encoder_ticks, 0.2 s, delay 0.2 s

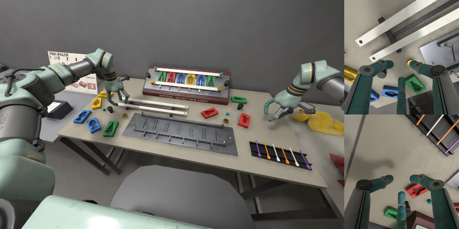R joints 90 47 -89 58 -126 110 65, 595 -441 93, -1 0 -100, 0 100 0, 42, tips 0 -29 147, 25 15 147, -25 15 147. L joints 94 49 -96 70 -120 106 -103, 578 401 94, -1 0 -100, 0 -100 0, 41, tips 0 29 147, 25 -14 147, -25 -14 147. Torso joints 355. Base. Camera 108 12 539, 67 11 -73, 16 -99 0
3074,2584,1030,2708,615,3304,2789,42,0,-29,147,25,15,147,-25,15,147,3114,2606,956,2846,678,3259,878,41,0,29,147,25,-14,147,-25,-14,147,355,0,0,2048

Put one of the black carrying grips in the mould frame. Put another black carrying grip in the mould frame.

3077,2597,1032,2733,613,3306,2800,42,0,-30,147,26,14,147,-26,14,147,3118,2617,958,2868,676,3260,888,41,0,29,147,25,-14,147,-25,-15,147,355,63,-6,2144
